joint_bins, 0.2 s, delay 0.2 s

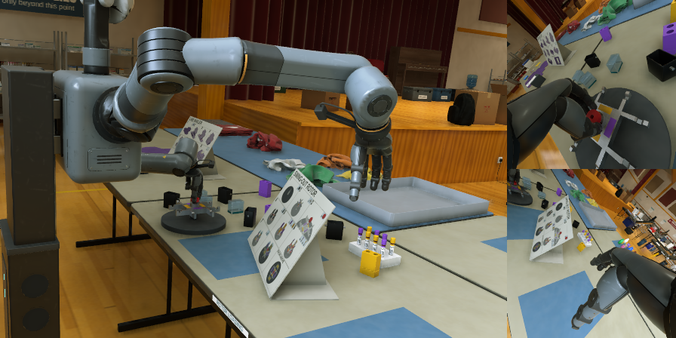R joints 58 124 -64 94 143 -63 -52, 441 -558 1182, -1 0 -100, 84 54 -1, 96, tips 17 -13 122, 29 106 123, 6 107 125, -18 107 121. L joints 2 45 -31 120 2 -97 94, 481 311 905, 2 -1 -100, -58 -82 -1, 26, tips 17 -25 124, 25 -67 125, 6 -68 125, -13 -40 67. Torso joints 730. Base. Camera -249 -1249 1425, 51 83 -23, 86 -51 8

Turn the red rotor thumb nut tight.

128 127 128 127 128 128 128 255 128 128 128 128 128 128 128 128 128 128 128 128 112 166 138 135 162 201 68 17 128 127 127 128 129 127 128 129 128 128 128 127 128 128 128 128
